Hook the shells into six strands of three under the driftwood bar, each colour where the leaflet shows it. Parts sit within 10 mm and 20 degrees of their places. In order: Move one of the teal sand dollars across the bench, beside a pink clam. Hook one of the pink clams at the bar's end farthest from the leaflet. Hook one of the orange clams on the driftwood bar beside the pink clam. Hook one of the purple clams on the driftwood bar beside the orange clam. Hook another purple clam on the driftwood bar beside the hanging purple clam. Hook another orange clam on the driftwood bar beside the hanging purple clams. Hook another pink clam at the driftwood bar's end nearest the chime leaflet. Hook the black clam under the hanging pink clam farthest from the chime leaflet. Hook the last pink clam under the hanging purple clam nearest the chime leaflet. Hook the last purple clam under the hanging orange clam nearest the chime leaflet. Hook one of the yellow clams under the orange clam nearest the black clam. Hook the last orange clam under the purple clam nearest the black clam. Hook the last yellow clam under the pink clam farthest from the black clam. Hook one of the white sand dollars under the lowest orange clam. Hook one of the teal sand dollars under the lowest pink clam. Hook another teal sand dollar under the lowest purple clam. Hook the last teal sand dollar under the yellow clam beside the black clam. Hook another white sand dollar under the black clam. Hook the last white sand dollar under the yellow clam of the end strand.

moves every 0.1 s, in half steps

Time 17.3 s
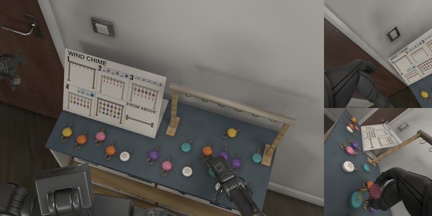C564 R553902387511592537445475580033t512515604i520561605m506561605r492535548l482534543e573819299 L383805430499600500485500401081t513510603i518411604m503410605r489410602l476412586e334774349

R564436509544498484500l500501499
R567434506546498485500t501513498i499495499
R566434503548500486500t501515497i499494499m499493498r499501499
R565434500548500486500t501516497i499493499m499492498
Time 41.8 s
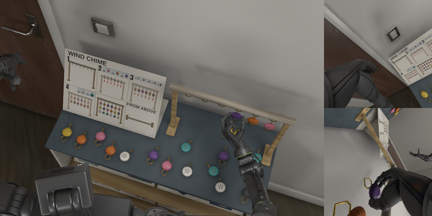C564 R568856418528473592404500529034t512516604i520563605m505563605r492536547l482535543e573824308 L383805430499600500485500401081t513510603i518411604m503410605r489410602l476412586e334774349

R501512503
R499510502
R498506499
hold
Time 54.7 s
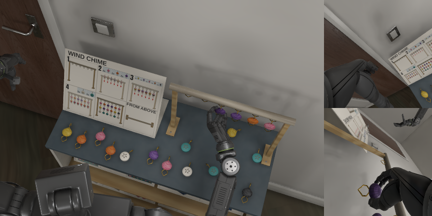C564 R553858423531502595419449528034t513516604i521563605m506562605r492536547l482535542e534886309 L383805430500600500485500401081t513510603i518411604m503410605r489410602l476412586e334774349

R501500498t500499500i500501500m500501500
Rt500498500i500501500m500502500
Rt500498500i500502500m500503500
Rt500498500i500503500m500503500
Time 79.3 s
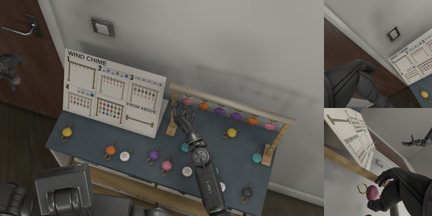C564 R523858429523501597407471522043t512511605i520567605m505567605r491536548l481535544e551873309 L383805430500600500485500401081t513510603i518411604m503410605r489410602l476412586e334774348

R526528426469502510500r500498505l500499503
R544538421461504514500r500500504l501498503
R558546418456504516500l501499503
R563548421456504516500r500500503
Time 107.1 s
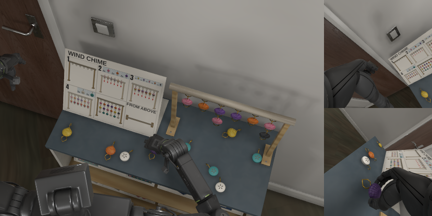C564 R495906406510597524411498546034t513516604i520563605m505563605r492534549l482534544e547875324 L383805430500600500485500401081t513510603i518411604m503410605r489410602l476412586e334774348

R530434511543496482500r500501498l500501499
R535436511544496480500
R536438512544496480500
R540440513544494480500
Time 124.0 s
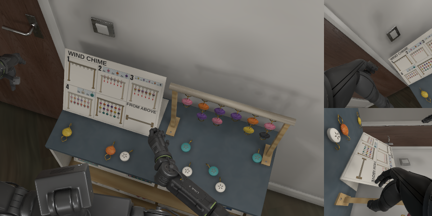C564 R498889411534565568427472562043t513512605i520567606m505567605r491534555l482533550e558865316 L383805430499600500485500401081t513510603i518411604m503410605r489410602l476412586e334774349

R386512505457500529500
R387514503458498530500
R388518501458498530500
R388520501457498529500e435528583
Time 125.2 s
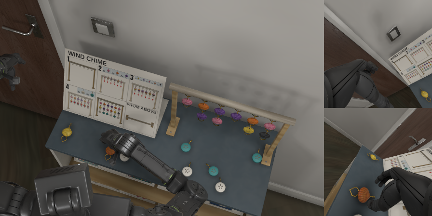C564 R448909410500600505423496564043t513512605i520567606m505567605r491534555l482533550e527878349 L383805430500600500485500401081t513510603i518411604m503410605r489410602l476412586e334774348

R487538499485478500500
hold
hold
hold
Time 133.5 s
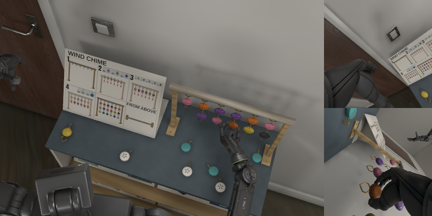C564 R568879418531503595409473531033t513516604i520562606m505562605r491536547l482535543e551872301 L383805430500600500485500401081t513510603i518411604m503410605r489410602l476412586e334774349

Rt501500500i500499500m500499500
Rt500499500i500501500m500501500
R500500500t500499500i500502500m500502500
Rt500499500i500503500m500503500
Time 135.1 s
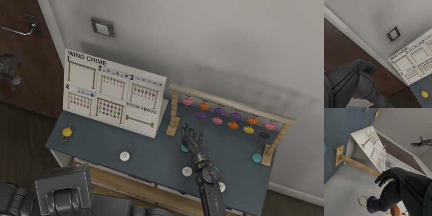C564 R529884418530517594409475533044t513511605i520567606m505567605r491533555l482533550e548874296 L383805430499600500485500401081t513510603i518411604m503410605r489410602l476412586e334774349

R365516519464494506500
R366516517462494507500
R368518516463494505500
R371520515461494505500
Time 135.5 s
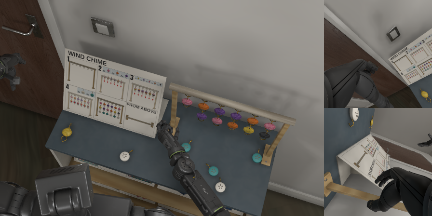C564 R506887422526536589409478536044t513511605i520567606m505567605r491533555l482533550e556867310 L383805430499600500485500401081t513510603i518411604m503410605r489410602l476412586e334774349

R371520515461492505500
R368518516461492505500
R366518515460492506500
R364518516462492507500
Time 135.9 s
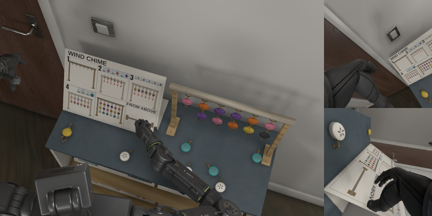C564 R484892424522555580409483537044t513511605i520567606m505567605r491533555l482533550e553868329 L383805430499600500485500401081t513510603i518411604m503410605r489410602l476412586e334774348

R364518516462492507500
R365518515463492505500
R365518515463494505500
R364518512464494506500
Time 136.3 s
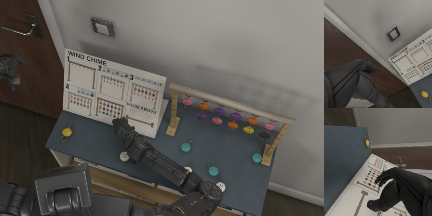C564 R462896427518572567408488537044t513511605i520567606m505567605r491533555l482533550e539872346 L383805430499600500485500401081t513510603i518411604m503410605r489410602l476412586e334774348

R364518512464494508500
R365518513464494508500
R366520511464494508500
R366522511464494506500
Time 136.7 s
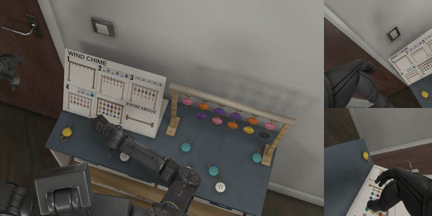C564 R439900429513585551407493536044t513511605i520567606m505567605r491533555l482533550e521873359 L383805430500600500485500401081t513510603i518411604m503410605r489410602l476412586e334774348

R367524509464494506500
R367526509464494506500
R368528507464494508500e375466545
R373532505466496509500e382446549
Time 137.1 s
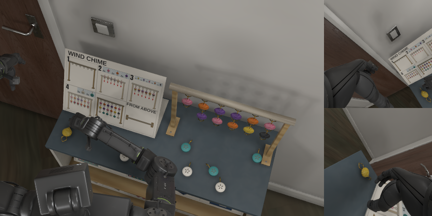C564 R417905430509594532406498534044t513511605i520567606m505567605r491533555l482533550e500870368 L383805430500600500485500401081t513510603i518411604m503410605r489410602l476412586e334774348

R383536503466496509500e389432547
R409538504468498508500e401436535
R437536505473498506500e419446519
R467524505482500505500
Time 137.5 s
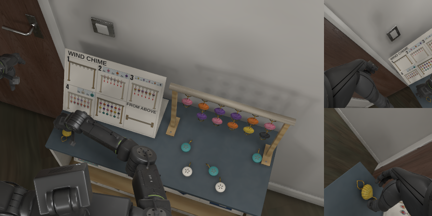C564 R401912429506599515405501532044t513511605i520567606m505567605r491533555l482533550e483860374 L383805430500600500485500401081t513510603i518411604m503410605r489410602l476412586e334774348

hold
hold
hold
hold
hold
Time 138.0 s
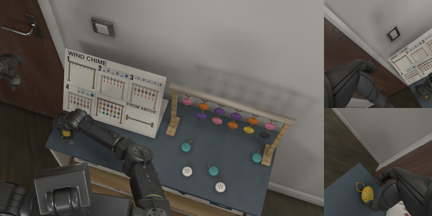C564 R400913430505599513405501533044t513511605i520567606m505567605r491533555l482533550e480858374 L383805430500600500485500401081t513510603i518411604m503410605r489410602l476412586e334774348

hold
R502498496
R504498495
hold
hold
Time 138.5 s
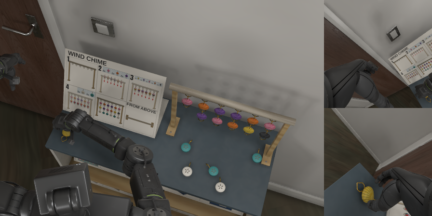C564 R400913430505599513405500533044t513511605i520567606m505567605r491533555l482533550e480858374 L383805430500600500485500401081t513510603i518411604m503410605r489410602l476412586e334774348

hold
hold
R501508498t500497500i500503500m500503500
R503520499502498501500e492498499
R501532498e489496500
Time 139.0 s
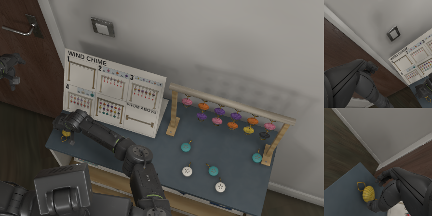C564 R400914430505599513405500532047t513509605i520569606m505569605r491533555l482533550e480858374 L383805430500600500485500401081t513510603i518411604m503410605r489410602l476412586e334774348

R501536498e487494499
R503526499e489496500
Re494498499
R503504497
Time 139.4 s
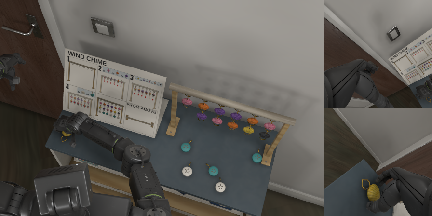C564 R400919430504599513405500532049t513509605i520570606m505570605r491533555l482533550e478858374 L383805430500600500485500401081t513510603i518411604m503410605r489410602l476412586e334774348

hold
hold
hold
R502502496t500506500i500495500m500495500
R502506496499502502500t500511500i500489500m500489500
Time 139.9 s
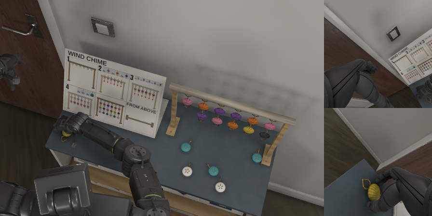C564 R401920430504599514405500532048t513509605i520569606m505569605r491533555l482533550e478858374 L383805430500600500485500401081t513510603i518411604m503410605r489410602l476412586e334774348

Rt500512500i500489500m500488500
Rt500502500i499497500m500497500
R502502496t500506499i499498499m500499499l500500499
Rt501513497i499496498m500497498r500500498l501500498
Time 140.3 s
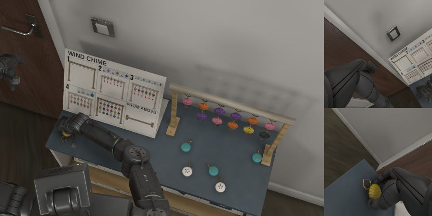C564 R400920430504599513405499533036t512515605i520563606m505563605r491533555l482533550e478858374 L383805430500600500485500401081t513510603i518411604m503410605r489410602l476412586e334774348

Rt502516497i499494499m500495498
R501498498t502514497i499493499m500494498r500500497l501501498
R501486498t502515497i499491499m500492498l501500498
R505472498503500499500r500500498
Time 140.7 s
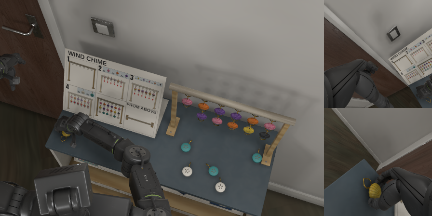C564 R400920430504599513405499533034t513516604i520563605m505563605r491533552l482533547e478858374 L383805430500600500485500401081t513510603i518411604m503410605r489410602l476412586e334774348

R523456497511500496500t501514497r500500498l500500498
R549448498520498494500
R582444497533498490500r500500498l500500498
R607444495540498489500
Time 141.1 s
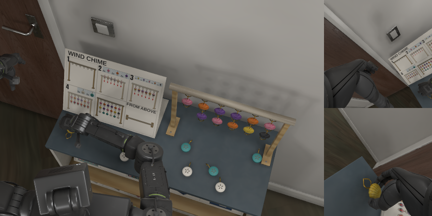C564 R409911430508596526405499532034t513516604i520563605m504563605r492533550l482533545e490857377 L383805430500600500485500401081t513510603i518411604m503410605r489410602l476412586e334774348

R623446493543498486500t500515497r500501498l500501498e638492500
R630450492543498486500e636490488
R633454491545498487500
R636456490546498485500
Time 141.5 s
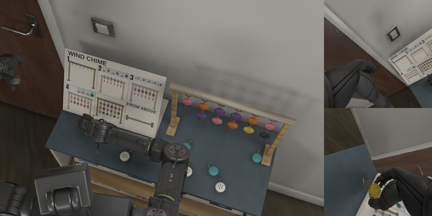C564 R430903431514586549405498530034t513516604i520563605m504563605r492534548l482534543e513856375 L383805430500600500485500401081t513510603i518411604m503410605r489410602l476412586e334774348

R636458488546498485500r500501499l500501499
R637458486546498485500
R636460484546498485500
R636460484546498485500
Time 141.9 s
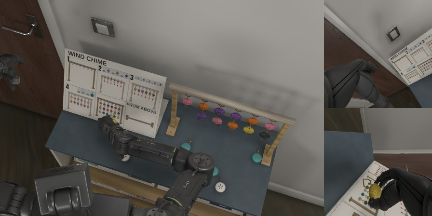C564 R453896429519569570404497528034t512516604i520563605m504563605r492535547l481535543e533856367 L383805430500600500485500401081t513510603i518411604m503410605r489410602l476412586e334774348

R637462482546498485500e609486417
R637462482546498485500t501515497r500501499
R638464480546498485500
R638464480547498483500
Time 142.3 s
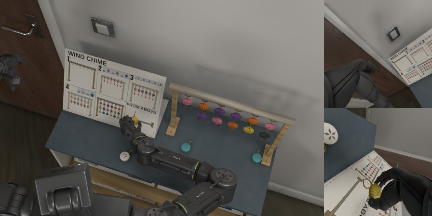C564 R475889428522547585404497527034t513516604i520563605m504563605r492536547l481535543e551854352 L383805430500600500485500401081t513510603i518411604m503410605r489410602l476412586e334774348

R639466478547498483500
R639466478548498484500
R638466480548498486500e552482381
R640466481548498484500e541480387
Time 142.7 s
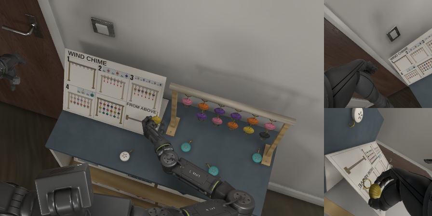C564 R498882425524521595403497525034t513516604i520563605m504563605r492536547l481535542e562851333 L383805430500600500485500401081t513510603i518411604m503410605r489410602l476412586e334774348

R636470484547498483500e530480402
R627474488545498483500e522480425
R605482500542498484500
R578488511536498488500
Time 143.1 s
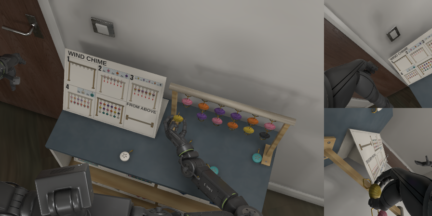C564 R517876424523495597403499523034t513516604i520563605m504563605r492536547l481535542e567848319 L383805430500600500485500401081t513510603i518411604m503410605r489410602l476412586e334774348

R545494511524498491500
R522498505
hold
hold
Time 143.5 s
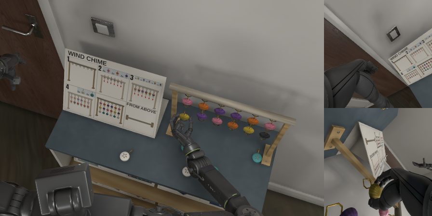C564 R522876426522487597403500523034t513516604i520563605m504563605r492536547l481535542e567848319 L383805430500600500485500401081t513510603i518411604m503410605r489410602l476412586e334774348

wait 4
R498500499
hold
R498498499
R498498499
hold
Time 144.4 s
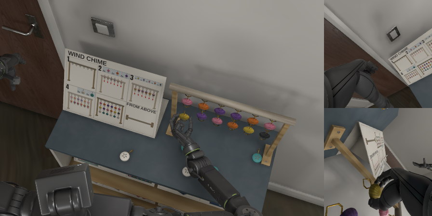C564 R521876426523487596403500523034t513516604i520563605m504563605r492536547l481535542e567848319 L383805430500600500485500401081t513510603i518411604m503410605r489410602l476412586e334774348

hold
hold
R504498511498500499500
R507498523496500500500
R508498527
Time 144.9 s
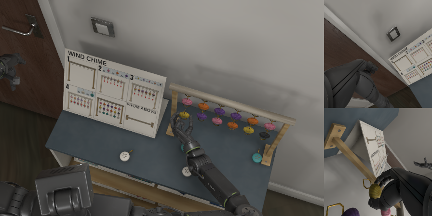C564 R522876428523488597403500523034t513516604i520563605m504563605r492536547l481535542e567848320 L383805430500600500485500401081t513510603i518411604m503410605r489410602l476412586e334774348

R507498525
R505502519498500499500
R504504515
R502508510
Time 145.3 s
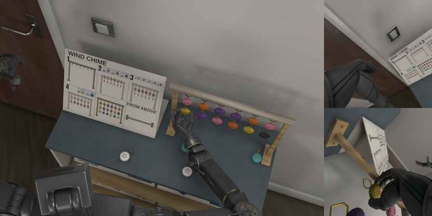C564 R523876432522489597403501523034t513516604i520563605m504563605r492536547l481535542e566849322 L383805430500600500485500401081t513510603i518411604m503410605r489410602l476412586e334774348

R502510505
R505512504
R505512502
hold
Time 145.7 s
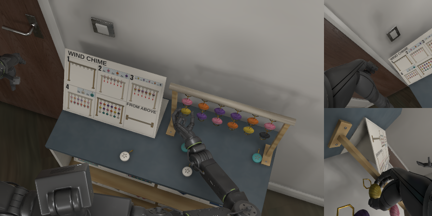C564 R524879433522489597403501523034t513516604i520563605m504563605r492536547l481535542e565850324 L383805430500600500485500401081t513510603i518411604m503410605r489410602l476412586e334774348

hold
R501500498
hold
hold
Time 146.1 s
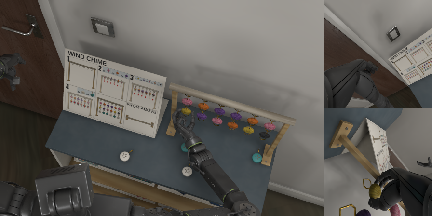C564 R524879433523489597403501523034t513516604i520563605m504563605r492536547l481535542e565850324 L383805430500600500485500401081t513510603i518411604m503410605r489410602l476412586e334774348

R501500498t501508499i499496500m500497500
Rt499500500i500499500m500499500
Rt500499500i500501500m500501500
Rt500498500i500501500m500501500
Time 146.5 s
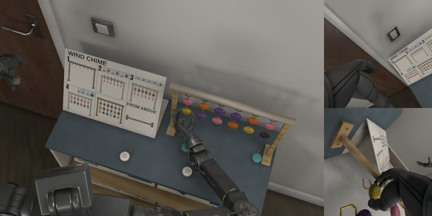C564 R524879433523489597403501523038t512514605i521564606m504564605r492536547l481535542e565850324 L383805430500600500485500401081t513510603i518411604m503410605r489410602l476412586e334774348

Rt500499500i500502500m500502500
R498500495t500498500i500503500m500503500
R495498481
R491498466497500501500
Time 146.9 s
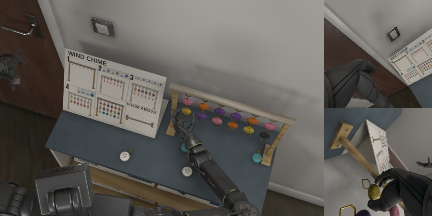C564 R524879432523489597403501523042t512512605i521567606m504567605r492536547l481535542e565850323 L383805430500600500485500401081t513510603i518411604m503410605r489410602l476412586e334774348

R490502458488498501500t500499500r500499503l500499503
R491508461479496504500m501500500
R496518463466496507500r500498506l501498505
R500526465457494507500r500500504l501499502
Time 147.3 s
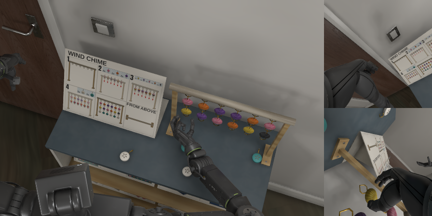C564 R523881426521499598402501521043t512512605i521567606m505567605r492534550l482534546e568847319 L383805430500600500485500401081t513510603i518411604m503410605r489410602l476412586e334774348

R505532465452494509500i499500500r500500502
R506534466450494509500r500500502l500500501
R506536466449494511500
R506536466449494511500
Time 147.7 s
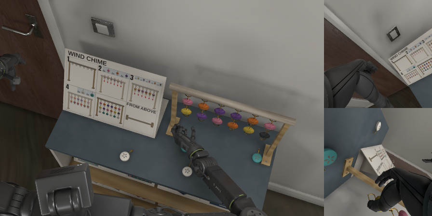C564 R524889420517531594402502517043t512512605i520567606m505567605r492534554l482533548e570841316 L383805430500600500485500401081t513510603i518411604m503410605r489410602l476412586e334774348

R507534464449496511500r500500502l500500501e511466500
R507532464449496511500l500500501e508466506
R508530462450496509500l500500501e507472505
R506530461448498508500l500500501
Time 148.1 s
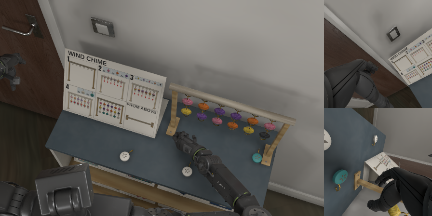C564 R525895414513557581401501515043t512512605i520567606m505567605r492534555l482533549e571836316 L383805430500600500485500401081t513510603i518411604m503410605r489410602l476412586e334774348

R507528459448498508500
R507526459448498510500l501500501
R506524457449498511500
R506522457449500511500
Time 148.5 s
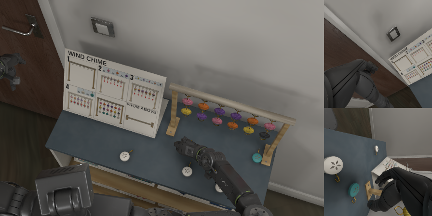C564 R526901406509578562401500513043t512512605i520567606m505567605r492534556l482533550e572834316 L383805430500600500485500401081t513510603i518411604m503410605r489410602l476412586e334774348

R504522456448500508500
R502520455448500508500
R503520453448500508500
R503518453448500508500
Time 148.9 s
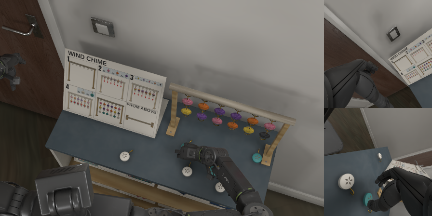C564 R526905398505593536401500513043t512512605i520567606m505567605r492534556l482533550e571834318 L383805430499600500485500401081t513510603i518411604m503410605r489410602l476412586e334774348

R500518454448502508500
R500520454448502508500
R499524458448502508500
R498526464451502507500
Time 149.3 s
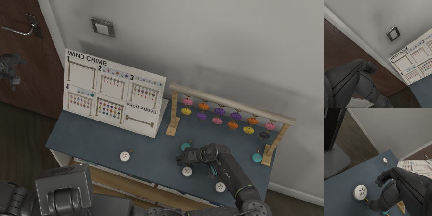C564 R526909390500600508401499515043t512512605i520567606m505567605r492534556l482533550e571836321 L383805430499600500485500401081t513510603i518411604m503410605r489410602l476412586e334774348

R500526476454502506500
R499524487461502505500
R499516493474502504500
R499508497487500501500
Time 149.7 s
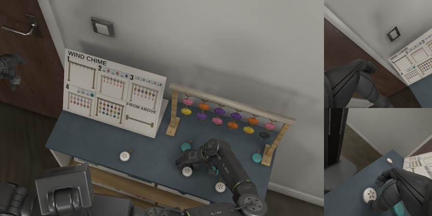C564 R526913387498599487401500516043t512512605i520567606m505567605r492534556l482533550e569840326 L383805430499600500485500401081t513510603i518411604m503410605r489410602l476412586e334774348

hold
hold
hold
hold
R499510497t500496500i500503500m500504500
